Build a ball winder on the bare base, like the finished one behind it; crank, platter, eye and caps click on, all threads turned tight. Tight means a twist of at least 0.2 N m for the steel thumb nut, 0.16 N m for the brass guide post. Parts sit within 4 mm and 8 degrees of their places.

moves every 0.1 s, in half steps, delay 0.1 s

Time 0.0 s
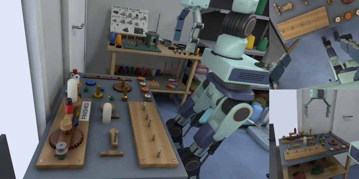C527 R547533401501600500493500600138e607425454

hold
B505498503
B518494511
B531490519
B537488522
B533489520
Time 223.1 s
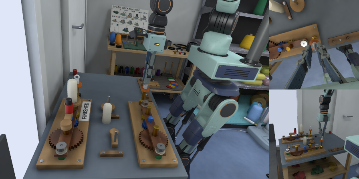C527 R526570421501600500489500599016e580433437

R480476466500530500500
R477494459501534498500
R479498460501538498505
R479500460500538500500
R479500460499536502509e501522462
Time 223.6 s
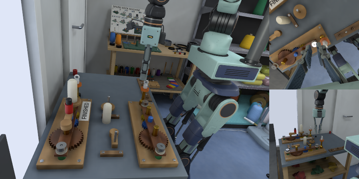C527 R520567411501600500522499598021e580436430

R479500460500536500500e502522460
R480500459500536500506e499522465
R477502459499536502500e497522468
R479502460499536502506e496524470
R481500461500536500500
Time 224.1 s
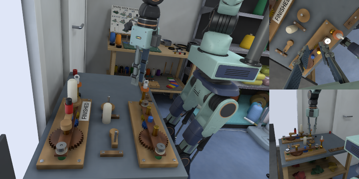C527 R514567400501600500554499584037e580443420

R479502460500536500505
R479504460500536500500
R479506460500536500503
R477506459499536502500
R477510459499536502500
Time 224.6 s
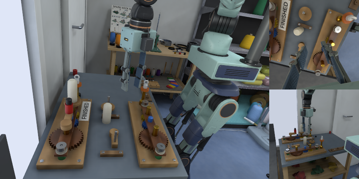C527 R508568389501600501580499560045e578451411

R480514459500536500500
R479520460500536500500
R479526460499538502500
R478534462499536502500
R482552462499532502500
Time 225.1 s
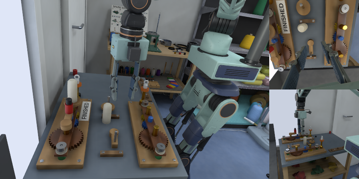C527 R502574378501600501596499529045e575463403

R484566468499528502500
R489564480499518502500
R493552492497508501500
R498528499
R500508500500500500500
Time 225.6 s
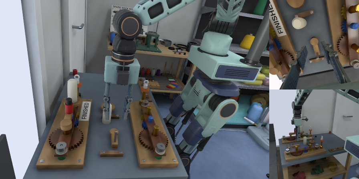C527 R500589373501600500599499514045e570473398

R503500499500500500500
hold
R500502500
R500522500
R501544498e495528488
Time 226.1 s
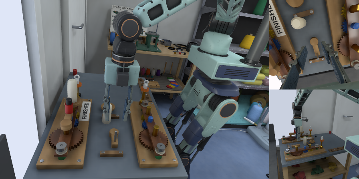C527 R500591373501600500599499514045e570474398

R498556499
R498558499
R500554500
R500544500
R500522500
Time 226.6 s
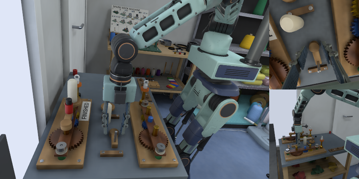C527 R500605373501600501599499514045e567484395

hold
hold
R500500500500500500474
hold
hold
hold
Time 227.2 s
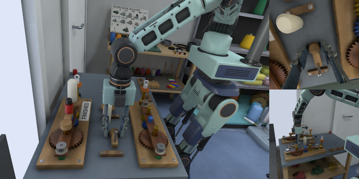C527 R500606373501600500599499514031e567484395

hold
hold
hold
hold
R502468501500498500500
R503438499500494500500
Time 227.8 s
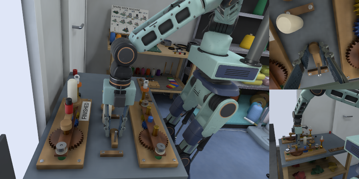C527 R500604373501600500599499514030e567482396

R507422499500482500500
R512428500500472500500
R513442498500466500500
R514462496503464499500e515476506
R514474496503464499500e513482505
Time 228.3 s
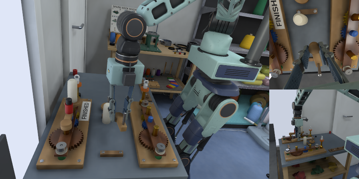C527 R503587372500600500592500539030e572470399

R514480496500464500500e509480508
R513486498498464499500
R513490498500464500500
R513492498500464500500
R515494497501464498500
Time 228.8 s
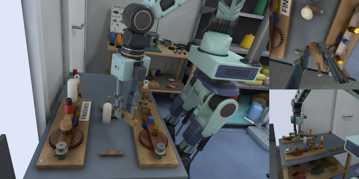C527 R507583371500600500573500569030e574465402

R513496498500464500500
R514498496500464500500
R514500499500464500500
R514500499500464500500
R513500498500464500500
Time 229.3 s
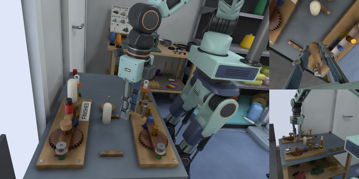C527 R510582371500600500544500590030e574461404

R514500496501464498500
R514500496501464498500
R514500496500464500500
R513498498500464500500
R514500499500464500500
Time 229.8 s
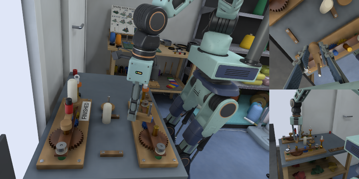C527 R514582370500600501511499599030e574459406

R514500499500464500500
R514500496500464500500
R514498496498464499500e502494504
R514500499500464500500e502494504
R514500499500464500500e501492507
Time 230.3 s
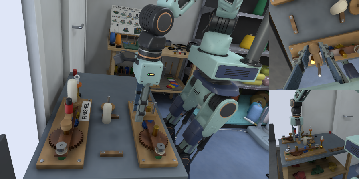C527 R518582369500600500476500597030e574457408

R513500498500464500500
R514500496501464498500
R514500496501464498500
R514500496500464500500
R514498499500464500500
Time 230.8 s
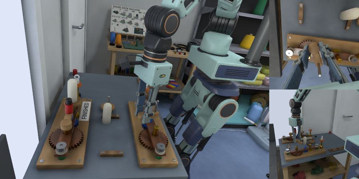C527 R522582369501600501444500583030e573455410

R514498499500464500500
R514500496500464500500
R513500498500464500500
R513500498500464500500
R513500498500466500500
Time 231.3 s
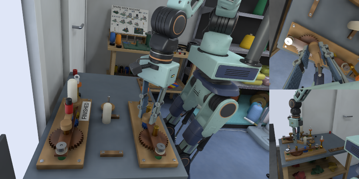C527 R526582368500600500419500559030e573453412

R515500497500464500500
R515500497500464500500
R513500498500464500500
R513500498501464498500
R514500496501464498500
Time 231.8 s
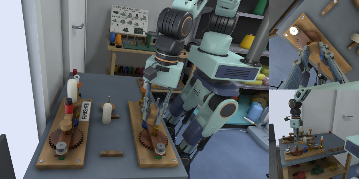C527 R530582367500600501404500527030e572451414

R514500496500464500500
R513500498500466500500
R514500499500466500500
R513500498500468500500
R508506498500476500500
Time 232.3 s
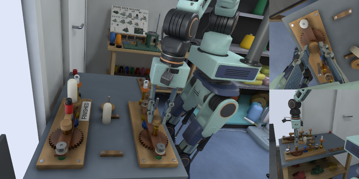C527 R533583367500600501400500494030e571450416

R505514499498484499500
hold
R502504501500498500500
hold
hold
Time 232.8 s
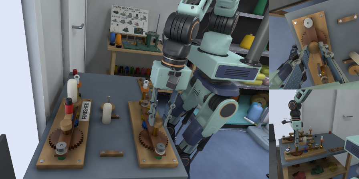C527 R534584367500600500401500486030e570451416

hold
R500502500500502500500
R500504500
R498506499500502500500
R498508499
R500508500
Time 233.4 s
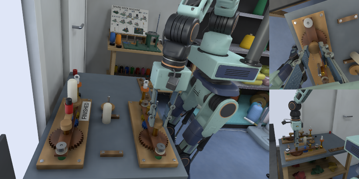C527 R534586367501600500401501488030e570452415

R500508500
R499508502
R500508500
R500508500e505506491
R500508500e505506491
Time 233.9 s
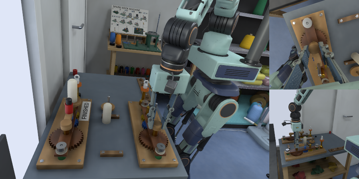C527 R534588367501600500401501488030e570453414

hold
hold
hold
R500504500
R500508500
R500512500
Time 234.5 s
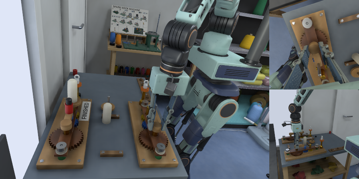C527 R534589367500600500401500488030e570454413

R500516500
hold
hold
R500508500
R500500500
R500492500
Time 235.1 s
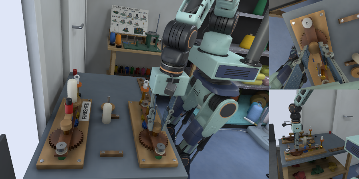C527 R534589367500600500401500488030e570454413

R500486500
R500486500
hold
hold
R500504500
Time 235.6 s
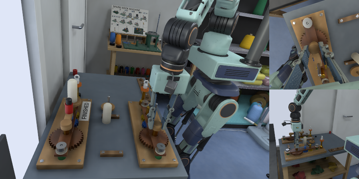C527 R534588367500600500401501488030e570453414

R500510500502500501512
R500510500
R500504500500500500500
hold
hold
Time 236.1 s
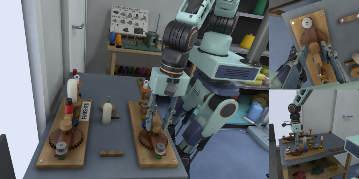C527 R534589367500600501401500488042e570454413

hold
R500468500
R498436503
R486420520
R469422538
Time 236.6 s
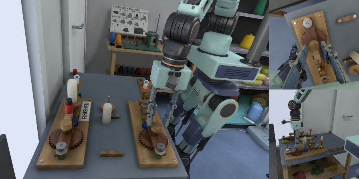C527 R534580367500600500401500488042e572447418

R450442559
R437468574
R431488580
R428498586
R430502582500498500500
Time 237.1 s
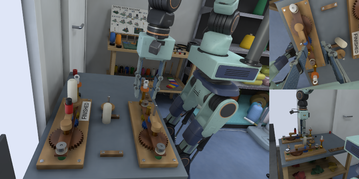C527 R518569386501600500401501488042e566442431

R430502582
R429500584e471504527
R429500584502500501497
R429500584502500501497
R432500583500500500497
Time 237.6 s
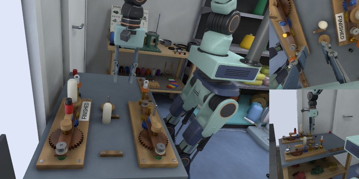C527 R499569409501600500401501487040e557443440

R432500583
R431502580
R430502582
R429504584502500501500
R432506583
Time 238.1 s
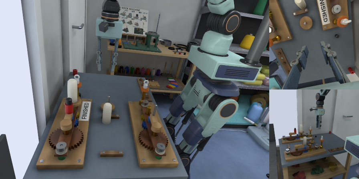C527 R479569432501600500401501487039e546448451

R429508584
R432510583
R431512585
R431514580
R430518582e456556533
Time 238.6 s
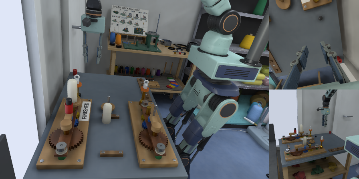C527 R460572455501600500401501487039e534460462

R433524581
R433530581
R436538576499498502500
R441546572
R449560561
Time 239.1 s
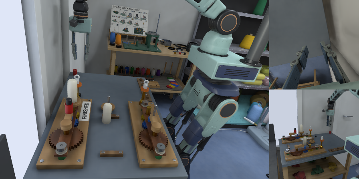C527 R442580476502600499401501486039e522482473

R458570550
R472566530
R486552513
R495526501
hold
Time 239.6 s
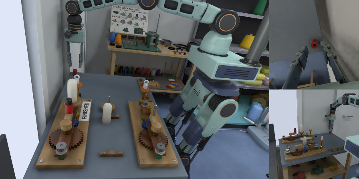C527 R434597486501600499401501486039e518503478

R498500499502500501500
R500500500
R500502500
R500514500
R500530500
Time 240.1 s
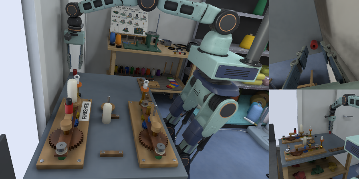C527 R434597486501600500401501486039e518503477

R500536500
R499528502
R500516500
R500504500
hold
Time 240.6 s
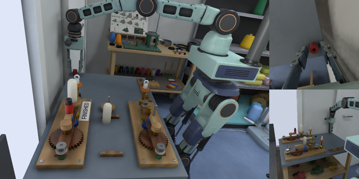C527 R434604486501600500401501486039e517508478

R500498500500500500472
R500500500
hold
hold
hold
